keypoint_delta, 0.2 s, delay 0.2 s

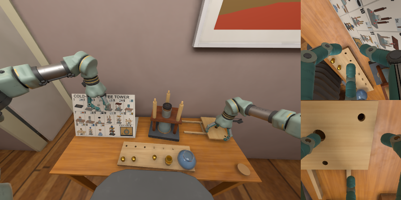R 450 591 400, 0 100 0, -57 0 -82, 107, tips 0 -62 146, 53 31 147, -53 31 147. L -267 377 417, 0 100 0, 3 0 100, 36, tips 0 26 147, 23 -13 147, -23 -13 147. Base. Camera 645, 0 62 78, 100 0 0

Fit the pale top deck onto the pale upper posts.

R497525502489502483509500513t500513500i490495500m509494500 L500500500500500495500500504t500500500i500500500m500500500 B500500500
